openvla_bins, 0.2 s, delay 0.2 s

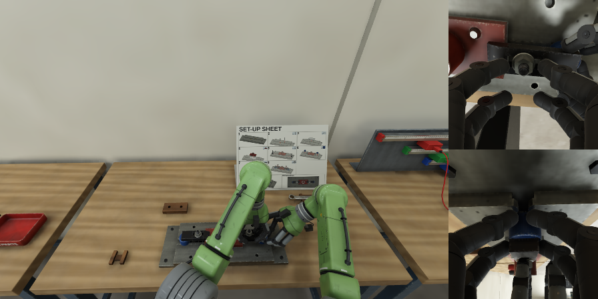R 147 299 706, -65 62 43, 2 58 -81, 7, tips 18 -12 144, 18 11 144, -18 21 147, -18 -20 147. L 87 285 671, 1 85 52, 99 -6 8, 27, tips 19 21 147, 18 -21 147, -18 -19 146, -18 19 146. Base. Camera 708, 0 -81 -58

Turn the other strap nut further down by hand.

128 128 128 128 128 128 0 128 120 133 128 139 135 128 138 134 128 118 135 133 125 130 129 57 76 55 128 128 128 128 128 128 128 128 128 128 128 128 128 128 128
